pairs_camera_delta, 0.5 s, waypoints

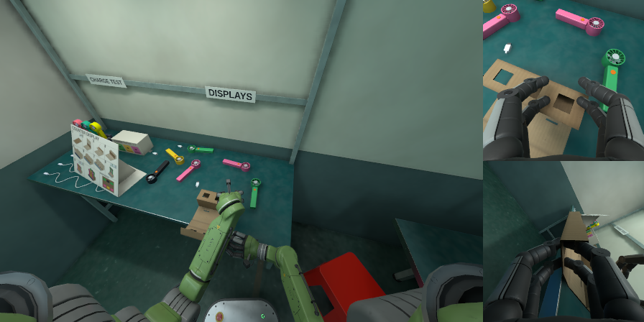R -70 350 702, -94 -10 32, 1 -97 -25, 0, tips 19 -6 146, 18 5 145, -18 5 146, -18 -6 146. L -54 171 780, -7 5 100, 99 -8 8, 45, tips 18 30 147, 18 -31 147, -18 -30 147, -18 31 147. Base. Camera 767, 0 -71 -70

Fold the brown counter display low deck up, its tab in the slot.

R: position x=+6 y=-26 z=-2 rotation rx=-32.7 ry=-6.0 rz=+12.2 thumb thumb_x=+0 thumb_y=+31 thumb_z=-22 index index_x=+0 index_y=-40 index_z=-32 middle middle_x=+0 middle_y=-41 middle_z=-34 ring ring_x=+0 ring_y=+42 ring_z=-34 | L: position x=-1 y=+14 z=+13 rotation rx=-1.0 ry=-0.2 rz=+0.1 grip=+1 thumb thumb_x=+0 thumb_y=+0 thumb_z=+0 index index_x=+0 index_y=+0 index_z=+0 middle middle_x=+0 middle_y=-6 middle_z=+2 ring ring_x=+0 ring_y=+16 ring_z=+2 | base forward=+0 left=+0 turn_left=+0.0
